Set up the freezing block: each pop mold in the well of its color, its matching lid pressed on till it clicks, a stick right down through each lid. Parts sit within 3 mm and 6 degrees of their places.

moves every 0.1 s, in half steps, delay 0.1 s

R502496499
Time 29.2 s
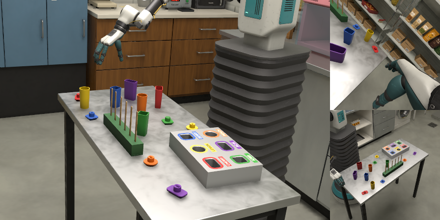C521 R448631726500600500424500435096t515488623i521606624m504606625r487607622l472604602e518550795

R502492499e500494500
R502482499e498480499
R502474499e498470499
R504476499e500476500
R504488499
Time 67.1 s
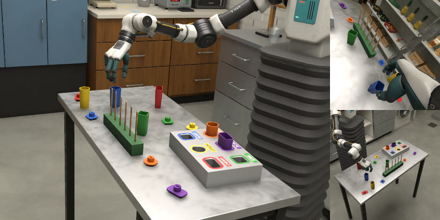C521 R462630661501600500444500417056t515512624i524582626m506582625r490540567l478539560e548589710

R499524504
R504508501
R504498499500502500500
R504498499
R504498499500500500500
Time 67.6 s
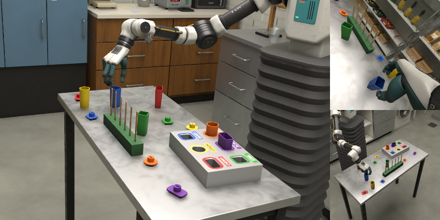C521 R461634662500600500441500419056t515512624i524582626m506582625r490540567l478539560e549590710

hold
hold
R502494499
hold
hold
R502508501
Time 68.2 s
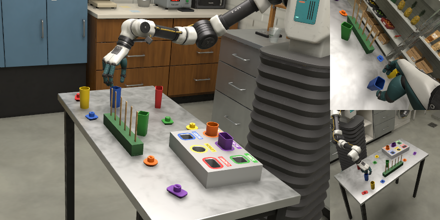C521 R461634662500600500442500419056t515512624i524582626m506582625r490540567l478539560e549590709

R502520499499498502500t500501500
R502530499t500506500i500497500m500497500r500500499l501500499
R502534501t500505500i500495500m500495500l501500500
R502530501i500498500m500498500
R502522499t500509499i500495499m500495499r500501498l500501498
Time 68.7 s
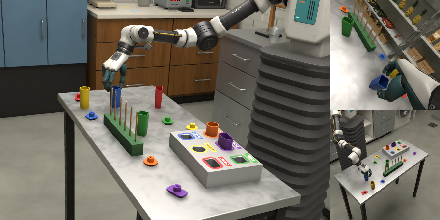C521 R461642662500600500442500418047t515516624i524578626m506579625r490540566l479539560e549592707

R504508499t500503500i500498500m500498500r500501500l500500499
R504500501t500498500i500499500m500499500r500500501l500500501
Ri500501500
Rt500503500i500495500m500495500
Ri500495500m500495500
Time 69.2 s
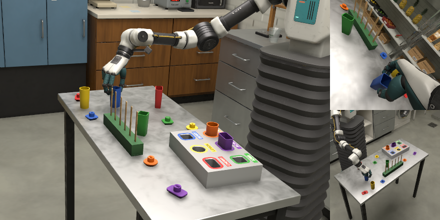C521 R461644662499600500442500418042t515518624i524575625m506576625r490540566l479539560e550592706

Ri500495500m500495500
Rt500504500i500495500m500495500
Ri500495500m500495500
Rt500499500i500495500m500495500
Rt500504499i500499499m500499499l500500499
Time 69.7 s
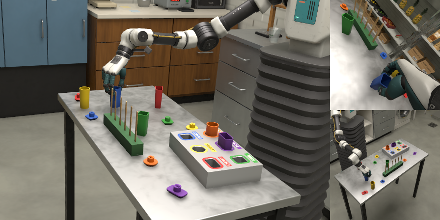C521 R461644662499600500442500418032t515521625i524568626m506568625r490540566l479539560e550592706

Rt501512498i499497499m500498499r500500497l500500498
Rt501519496i499495499m500495498l501500497
Ri499493499m499493498r500500497
Rt501516496i499490498m499491497r500500497l501501497
Rt501516496r500500497
